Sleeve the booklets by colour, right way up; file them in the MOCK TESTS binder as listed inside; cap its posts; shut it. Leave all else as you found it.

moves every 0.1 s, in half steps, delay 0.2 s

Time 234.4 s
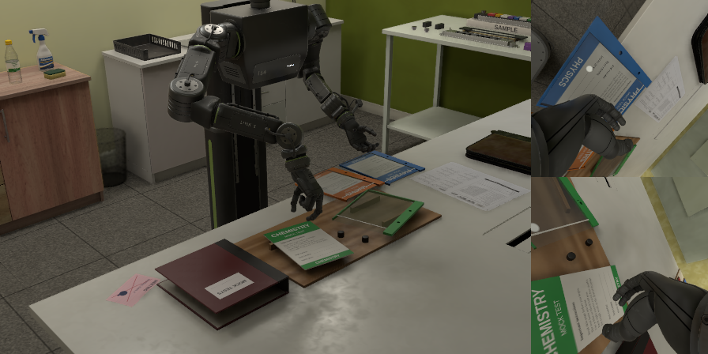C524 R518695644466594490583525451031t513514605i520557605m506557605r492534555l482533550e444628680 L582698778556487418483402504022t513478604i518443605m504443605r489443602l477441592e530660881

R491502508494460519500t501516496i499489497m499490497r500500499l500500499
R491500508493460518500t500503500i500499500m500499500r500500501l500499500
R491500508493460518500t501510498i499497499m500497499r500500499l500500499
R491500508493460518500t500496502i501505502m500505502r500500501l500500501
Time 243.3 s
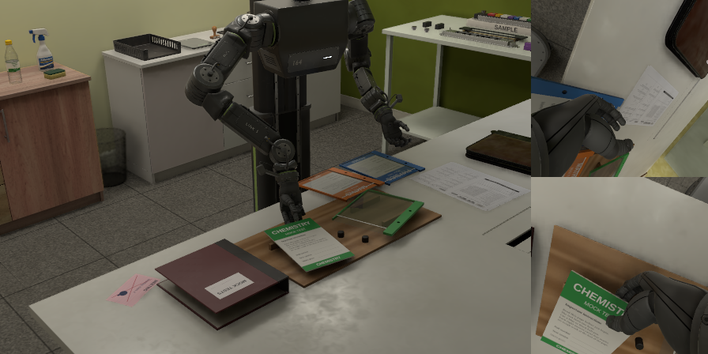C524 R513713665530533411489594532021t513523605i520556606m505556606r492534556l482533551e451632722 L611698787538487408484402507022t513478604i518443605m504443605r489443602l477441592e581660898

hold
hold
Rt500504500i500497500m500496500
Rt500506500i500494500m500494500
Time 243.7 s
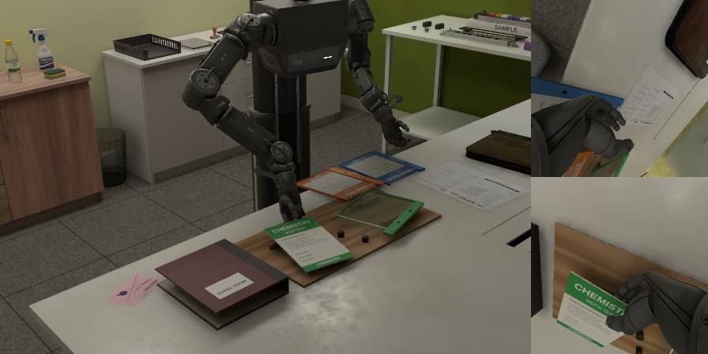C524 R513712666532518407495598517021t513523605i520556605m505556606r492534556l482533551e449636725 L611698787538487408484402507022t513478604i518443605m504443605r489443602l477441592e581660898

Rm500493499
Rt500506500i500494500m500493499
Rt500505500i500494500m500498500
Rt500505500i500494500
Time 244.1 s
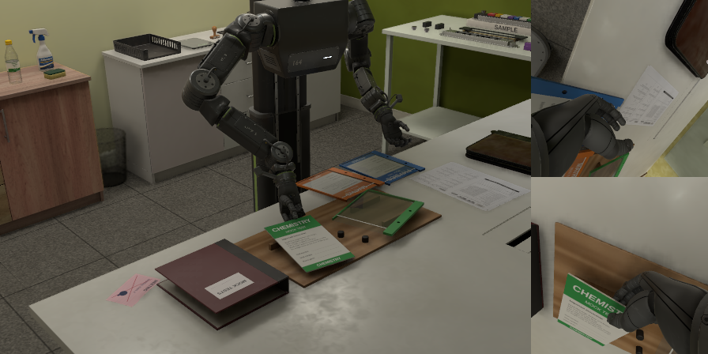C524 R513712666532517407495598517011t513527605i520551606m506551606r492534556l482533551e449636725 L611698787538487408484402507022t513478604i518443605m504443605r489443602l477441592e581660898

Rt500506500i500494500m500501500
Rt500503499i499498499m500498499
Rt502518492i497490495m499490495r500500498l501500498
Rt504532480i495482490m498482490
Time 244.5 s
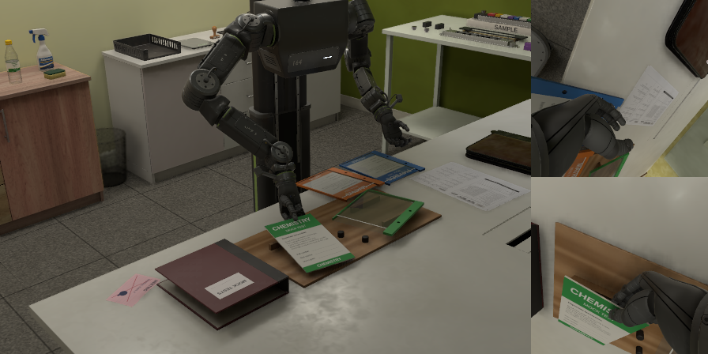C524 R513712666532517407495598517002t513533605i521545606m506549606r492534556l482533551e449636725 L611698787538487408484402507022t513478604i518443605m504443605r489443602l477441592e581660898

Rt507540470i494476486m498479487r500500497l501500498
Rl500500498
Rr500500498
Rr500500498l500500498
Rr500500498
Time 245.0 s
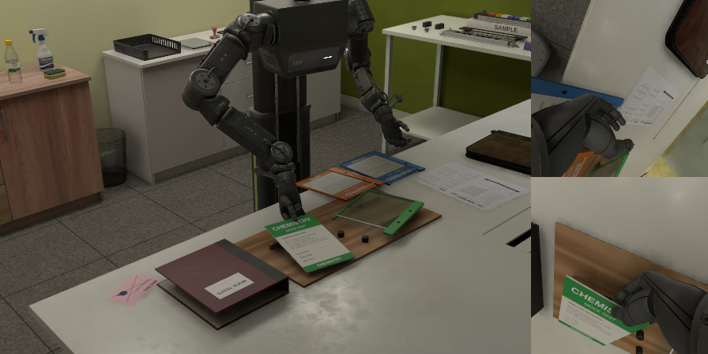C524 R513712666532518407495598517000t512536603i520545605m505546604r492534553l482533547e449636725 L611698787538487408484402507022t513478604i518443605m504443605r489443602l477441592e581660898

hold
R499494502497500500500t507538472r500500498l501501498 L500500500499500502500t500503500i500497500m500497500r501496500l500497500
R499474502487500497500 L494498489490506505500
R500452503477500493500 L488496477482512508500
R500438503469500489500r500501498l500500498 L485494468477516512500
R499434504465498488500 L485494466474516515500
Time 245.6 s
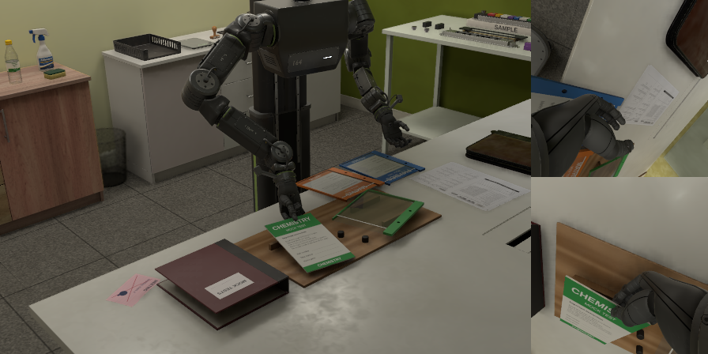C524 R512709665532514406496599513000t512536604i520544605m505546604r492533550l483534545e447635725 L610698786536485408486402511027t513480604i518441605m504441605r490440602l477438592e581661897

R499442507468494488500 L485494463474516515500
R499454513474488490500 L485494463474518515500
R500470521485478493500r499501499l500501500 L485494463475518513500
R500482527495468496500 L483496464475520513500
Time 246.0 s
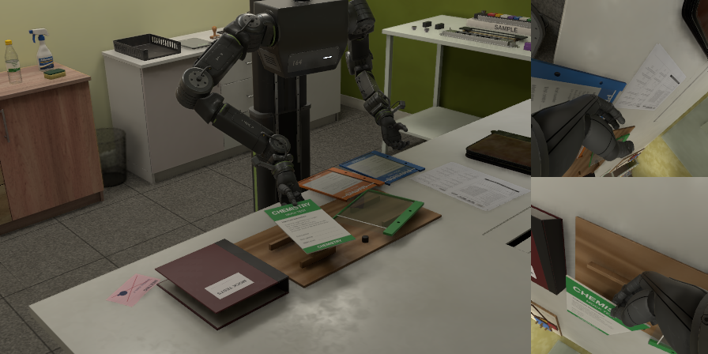C524 R512699666533496406501600496000t512536604i520544605m505545604r492534548l482534543e443635727 L608697780530475408494403525028t513481604i518440605m504440605r490440602l477438592e582663895

R500490534503462500500 L483494464477520514500
R500494537506458502500 L483494464478522513500
R498494538506456502500 L483494464480522511500
R500494540504456501500 L482494466480524511500
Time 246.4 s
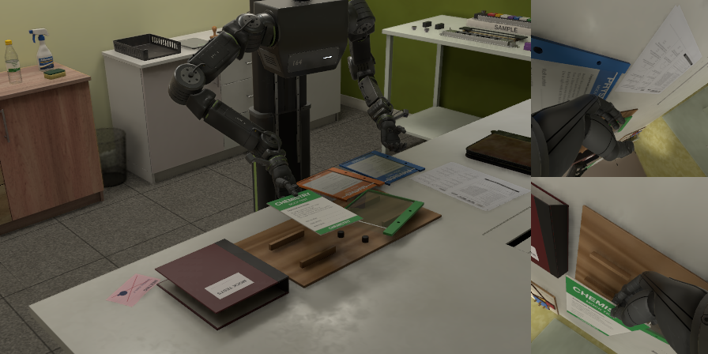C524 R513695670548491413505600492000t512536604i520544605m505545604r491535547l482535543e437632730 L605695773522463410506408539028t513481604i518440605m504440605r490439602l477438592e584667891

R498494538503456500500 L481492467482524511500
R497492540503456500500 L481492467482526511500
R497492540501456498500 L482492469484526510500
R499492541501458498500 L482494469484528510500
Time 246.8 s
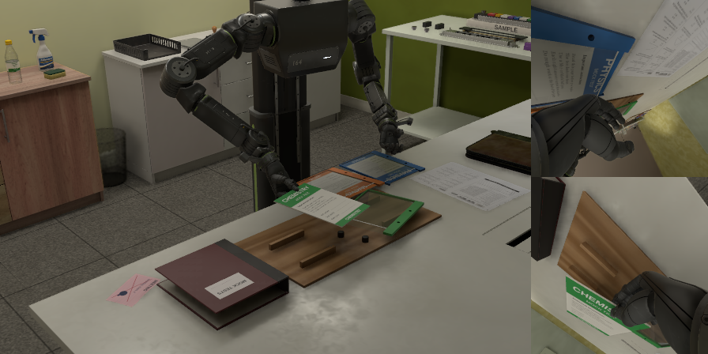C524 R514695677569494428506600497000t512536604i520544605m505545604r491535547l482535543e431628734 L601694766513453413519415549028t513481604i518440605m504440605r490439602l477438592e589670886

R498492538500460497500 L482494471488526508500
R498492536500464497500 L483494474489524506500
R492492533498466499500 L484494476490524505500
R491490535497464497500 L484494476490526505500
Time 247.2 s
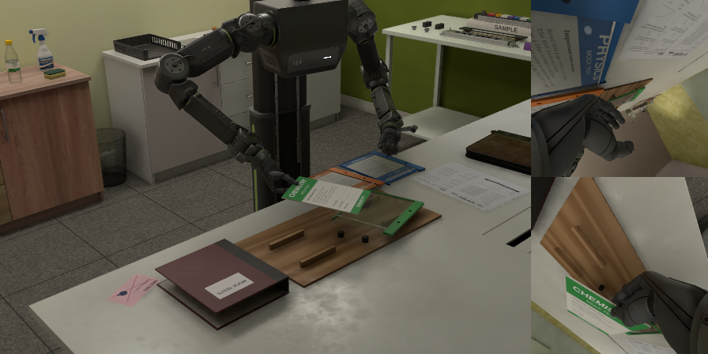C524 R514694685585494448507600500000t512536604i520544605m505545604r491535547l482535543e426627739 L597693761502445416532421553028t513481604i518440605m504440605r490439602l477438592e596672879

R493486536497460495500e482534542 L483494474490528505500
R493486539497458492500 L481494473492530503500
R493486539495458490500 L481494473493532502500
R491484540495458490500 L481496473496534502500e554492447
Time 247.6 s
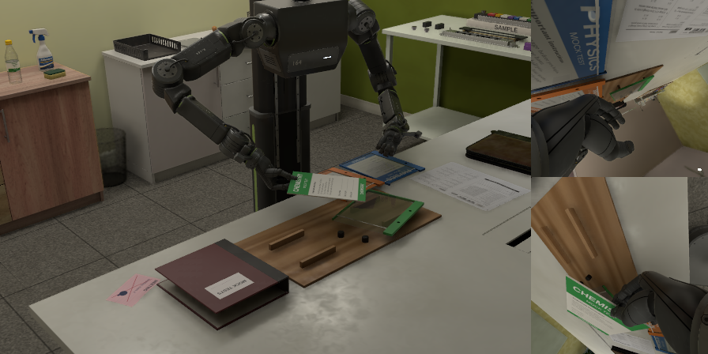C524 R513693691595493469508600502000t512536604i520544605m505545604r491535547l482535543e422633747 L594692756492440420543426551028t513481604i518440605m504440605r490439602l477438592e603673873

R493484542496458489500 L483496474497534500500e553490445
R492484543496458489500 L483496474498532499500e547490446
R490484542495458488500 L483498477498532496500
R487484542495458488500 L484498478501532493500
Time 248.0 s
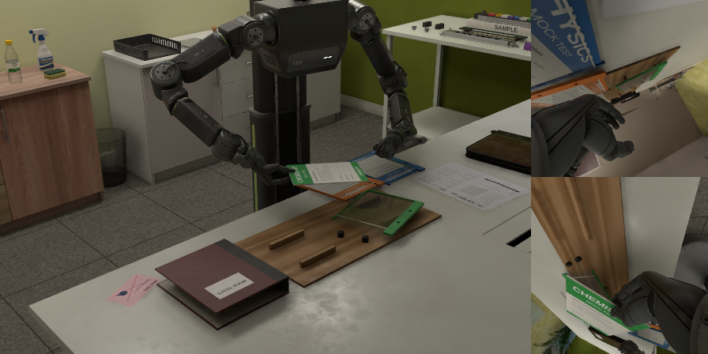C524 R512690699599488494512599503000t512536604i520544605m505545604r491535547l482535543e421636750 L590691751477437426553428544028t513481604i518440605m504440605r490439602l477438592e611673864

R491486537496464489500 L484498478502532491500
R495490524498476493500 L486498477505532491500
L487500478505530491500
R499498504 L489502480506528490500
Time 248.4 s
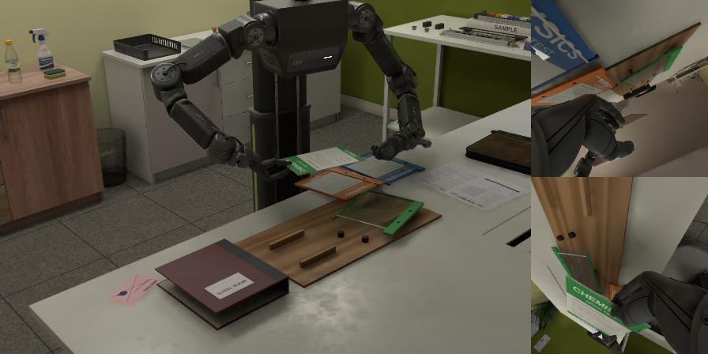C524 R510688707596482519518598504000t512536604i520544605m505545604r491535547l482535543e421637750 L586690746461438432559426533028t513481604i518440605m504440605r490439602l477438592e618671854

L489502480506528487500
L490502478509528484500
L491504479510528482500
L493504481511526481500
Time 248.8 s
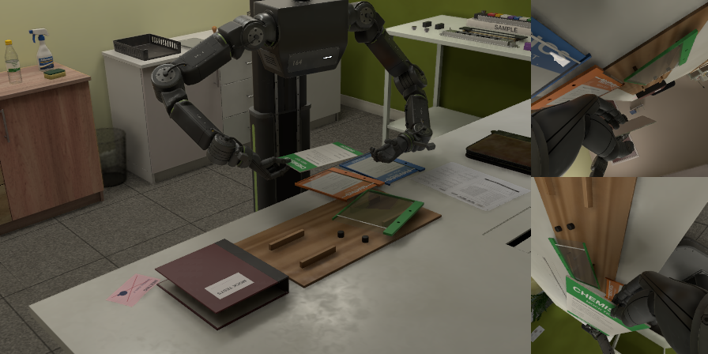C524 R510687708595481524519598505000t512536604i520544605m505545604r491535547l482535543e422638750 L583691742446443438559422520028t513481604i518440605m504440605r490439602l477438592e623668845

L493504481511524481500
L496504480510520479500
L497502482511520478500
L500502482513518476500
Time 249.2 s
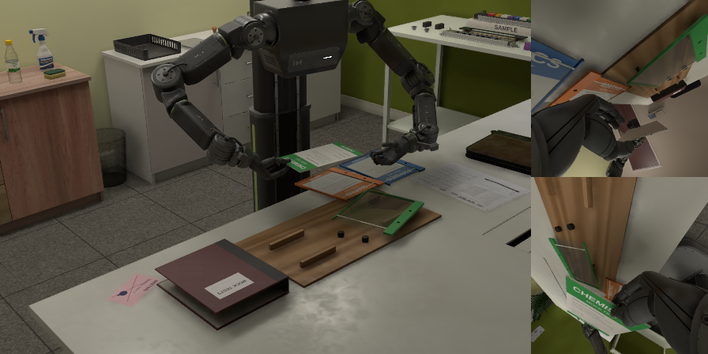C524 R510687708595481524519598505000t512536604i520544605m505545604r491535547l482535543e422638750 L581693738429455445551414504028t513481604i518440605m504440605r490439602l477438592e628664833

L500502482514516475500
L503504481514514475500
L504504480512512474500
L506504481514512472500
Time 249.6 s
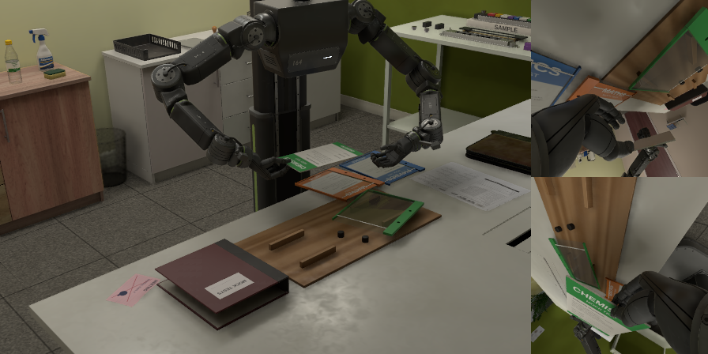C524 R510687708595481524519598505000t512536604i520544605m505545604r491535547l482535543e422638750 L581694735419468450540409494028t513481604i518440605m504440605r490439602l477438592e630660827

L506502481515510471500
L509502481515508471500
L509502481513506469500
L511502481512504471500
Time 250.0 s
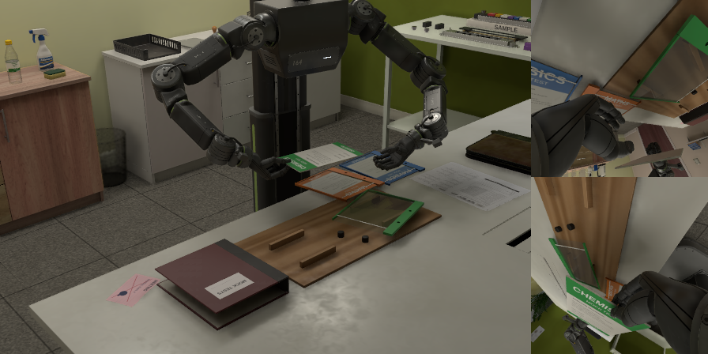C524 R510687708595481524519598505000t512536604i520544605m505545604r491535547l482535543e422638750 L581695732412486455524404483028t513481604i518440605m504440605r490439602l477438592e632655820

L510500482512502471500
L512500484512500471500
L512498484512500471500
L514498481511498469500
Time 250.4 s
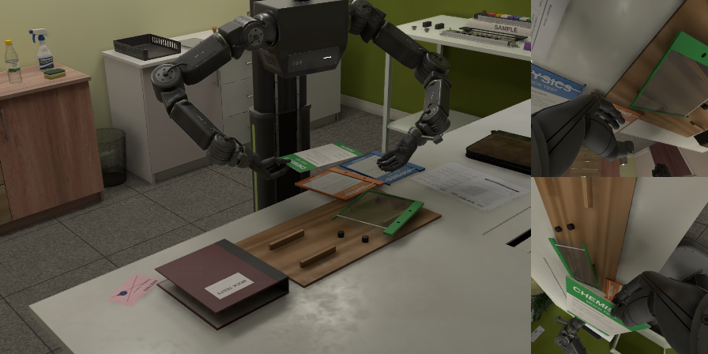C524 R510687708595481524519598505000t512536604i520544605m505545604r491535547l482535543e421638750 L583697727410508457504403474028t513481604i518440605m504440605r490439602l477438592e634648812

L514498481511496469500
L516498482511494469500
L516498482511494469500
L519496482509492468500
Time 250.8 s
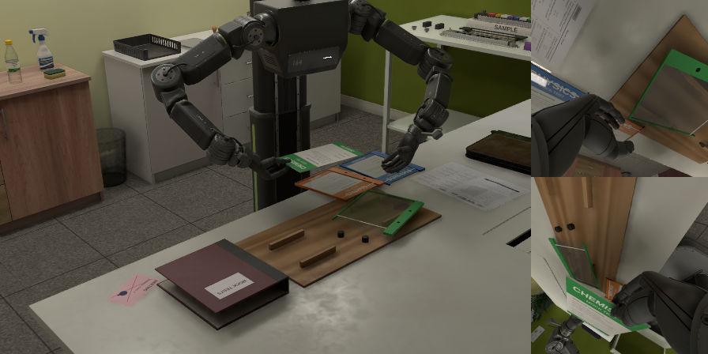C524 R510687708595481524519598505000t512536604i520544605m505545604r491535547l482535543e421638750 L585697724413525457489406468028t513481604i518440605m504440605r490439602l477438592e634644808

L520496480508490467500
L521496479507488464500
L524496478509486463500
L525496477509486460500e486462456
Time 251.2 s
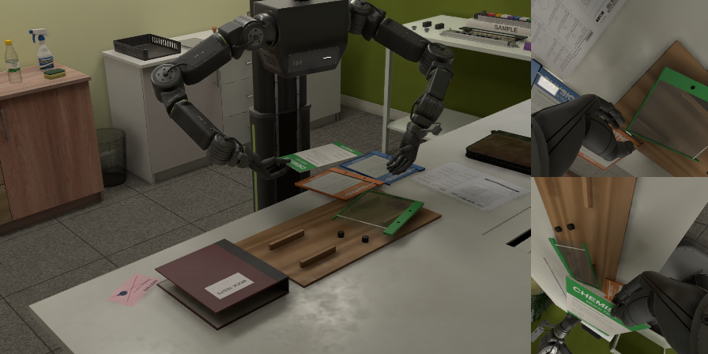C524 R510687708595481524519598505000t512536604i520544605m505545604r491535547l482535543e421638750 L589698720422544455473412462028t513481604i518440605m504440605r490439602l477438592e634639803

L525498477509486460500
L521500479507486464500
L517502483506488468500
L513506488504490477500
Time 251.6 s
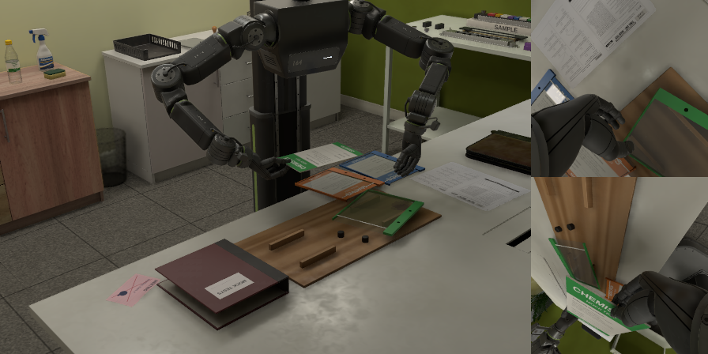C524 R510687708595481524519598505000t512536604i520544605m505545604r491535547l482535543e421638750 L593698716438563452456422454028t513481604i518440605m504440605r490439602l477438592e631633796

L509514492503494484500
L505524497502496491500
L503530500
L502522501500500497500
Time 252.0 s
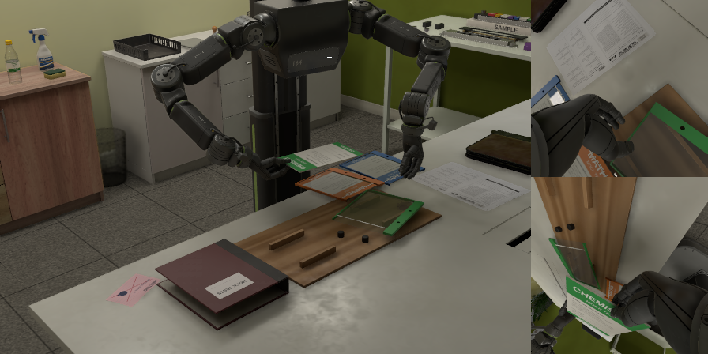C524 R509687708595481524519598505000t512536604i520544605m505545604r491535547l482535543e421638750 L596700713452573451448432449028t513481604i518440605m504440605r490439602l477438592e628631791

hold
hold
hold
hold
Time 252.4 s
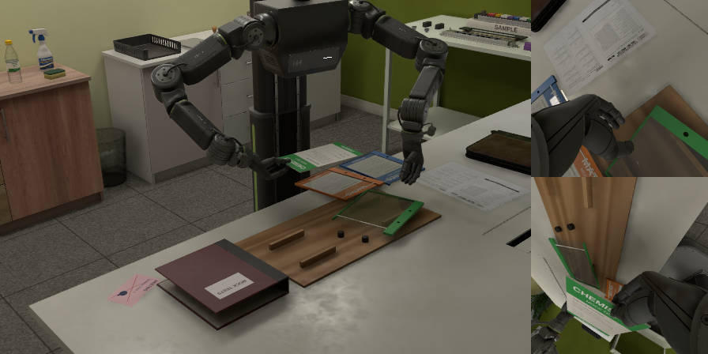C524 R510687708595481524519598505000t512536604i520544605m505545604r491535547l482535543e421638750 L597704712454574451446433448028t513481604i518440605m504440605r490439602l477438592e626633789

hold
R502498504
hold
hold
R503498503
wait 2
R500498503
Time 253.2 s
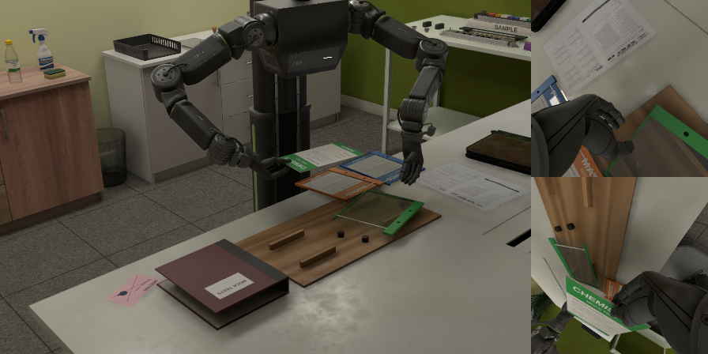C524 R510687708595481524519598505000t512536604i520544605m505545604r491535547l482535543e421638750 L597704712454574451446433448028t513481604i518440605m504440605r490439602l477438592e626633789

L497508500
L485534490500498500500
L477556480
L476558479
Rt508538472m498480486r500501499 L480550483
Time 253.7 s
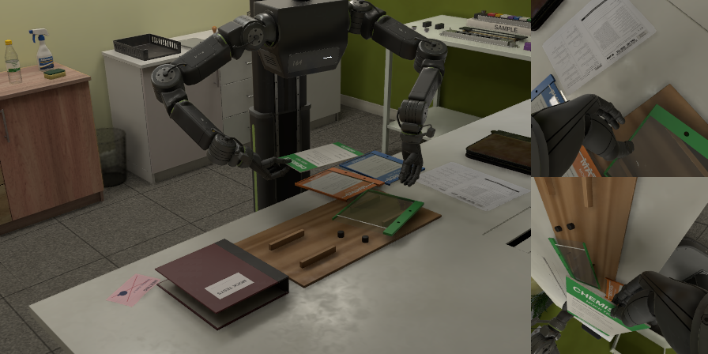C524 R510687708595481524519598505000t512536604i520544605m505545604r491535547l482535543e422638750 L596706712454574451447433448028t513481604i518440605m504440605r490439602l477438592e625634789

L488536490
L493526496
L498514499
L499506502
